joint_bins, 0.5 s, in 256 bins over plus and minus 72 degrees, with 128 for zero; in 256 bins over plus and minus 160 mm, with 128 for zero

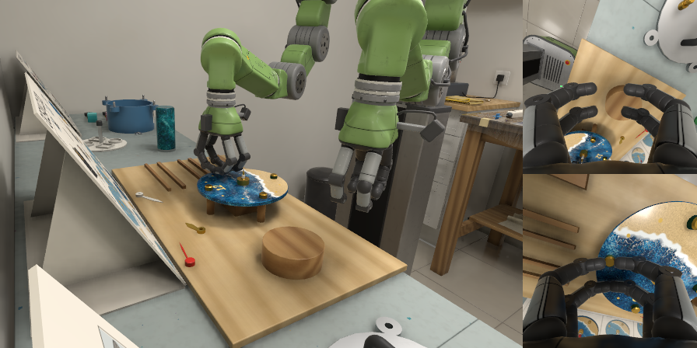R joints -26 10 33 68 125 142 42, 499 10 68, -1 1 -100, -33 94 1, 10, tips 18 -12 130, 18 13 131, -18 5 129, -18 -5 129. L joints 23 -19 74 58 61 -149 -117, 450 352 127, 0 0 -100, 91 41 0, 33, tips 18 25 131, 18 -25 131, -18 -25 130, -18 24 131. Torso joints 731. Base. Camera 851 661 340, -54 -76 -35, -83 56 6

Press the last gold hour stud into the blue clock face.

128 129 125 128 130 125 130 0 128 128 128 128 128 128 128 128 128 128 128 128 128 129 128 127 128 128 128 67 128 128 128 128 128 128 128 128 128 128 128 128 128 128 128 128
